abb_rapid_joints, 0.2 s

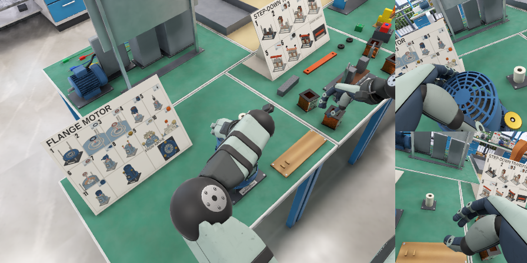R joints 171 95 35 135 75 13 -11, 430 -324 251, 23 44 -87, 88 -47 0, 25, tips 13 20 104, 20 58 106, 6 58 105, -8 34 55. L joints 116 3 70 88 57 14 20, 564 -83 232, 9 -44 -90, -97 -25 3, 81, tips 13 15 101, 18 -94 101, 4 -94 104, -11 -91 102. Torso joints 748. Base. Camera 179 297 902, 53 -35 -77, -64 -76 -10
T_ROB_R: MoveAbsJ [170.9,95.3,35.1,135.4,75.0,13.5,-10.8], vmax, fine, tool0;
T_ROB_R: g_MoveTo 25.3;
T_ROB_R: Set_thumb [12.7,20.2,104.2];
T_ROB_R: Set_index [19.7,58.3,105.8];
T_ROB_R: Set_middle [5.5,58.0,105.4];
T_ROB_R: Set_ring [-8.4,33.8,55.4];
T_ROB_L: MoveAbsJ [115.5,3.5,70.0,88.5,56.9,14.3,20.2], vmax, fine, tool0;
T_ROB_L: g_MoveTo 80.6;
T_ROB_L: Set_thumb [12.9,14.6,101.4];
T_ROB_L: Set_index [17.9,-93.6,101.0];
T_ROB_L: Set_middle [3.6,-93.7,103.9];
T_ROB_L: Set_ring [-11.0,-91.3,102.1];
Set_torso [747.6];
Set_base [0.0,0.0,0.0];

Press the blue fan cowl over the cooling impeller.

T_ROB_R: MoveAbsJ [170.9,95.3,35.1,135.4,75.1,13.5,-10.8], vmax, fine, tool0;
T_ROB_R: g_MoveTo 25.4;
T_ROB_R: Set_thumb [13.0,19.6,104.3];
T_ROB_R: Set_index [19.7,58.4,105.8];
T_ROB_R: Set_middle [5.5,57.9,105.4];
T_ROB_R: Set_ring [-8.4,33.9,54.8];
T_ROB_L: MoveAbsJ [115.2,3.5,69.7,88.6,56.6,14.7,20.2], vmax, fine, tool0;
T_ROB_L: Set_thumb [9.4,-5.6,104.4];
T_ROB_L: Set_index [16.7,-77.3,104.9];
T_ROB_L: Set_middle [4.5,-76.1,105.8];
T_ROB_L: Set_ring [-9.7,-80.7,104.7];
